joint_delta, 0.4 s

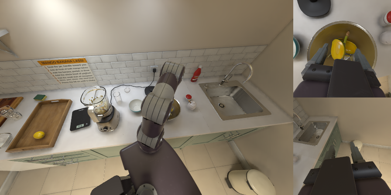R joints 27 -7 34 120 -46 -35 27, 490 -308 1300, 88 0 -47, 0 -100 0, 51. L joints 36 15 50 102 23 -13 -11, 364 437 1064, 29 33 -90, 75 -66 0, 86. Torso joints 907. Base. Head 62 52. Camera -24 67 1776, 29 55 -79, 88 -47 0

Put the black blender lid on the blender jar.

R499500500500500501500500 L580489537395322538597490 B500500500 E500500
